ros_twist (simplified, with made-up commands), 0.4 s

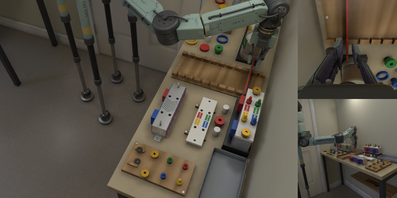R 810 207 93, 0 0 -100, -90 -44 0, 20. Base. Camera 1169 -644 889, -48 40 -78, 65 76 -1

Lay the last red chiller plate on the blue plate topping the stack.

twist: {linear: {x: 0.002, y: 0.000, z: -0.024}, angular: {x: 0.00, y: 0.00, z: 0.00}}
gripper: {position: 0.020}
cmd_vel: {linear: {x: 0.000, y: 0.000}, angular: {z: 0.000}}
